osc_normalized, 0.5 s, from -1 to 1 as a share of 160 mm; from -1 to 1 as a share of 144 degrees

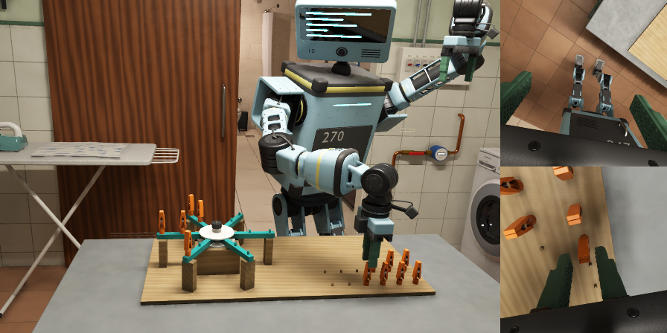R 592 -313 944, 0 0 -100, 93 -36 0, 27. L 404 154 1373, 0 0 -100, 0 -100 0, 110. Base. Camera 1293 -1052 1445, -84 47 -27, 47 88 4

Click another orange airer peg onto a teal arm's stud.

[-0.001, -0.006, -0.117, 0.000, 0.000, 0.000, 0.51, 0.000, 0.000, 0.000, 0.000, 0.000, 0.000, -1.00, 0.000, 0.000, 0.000]
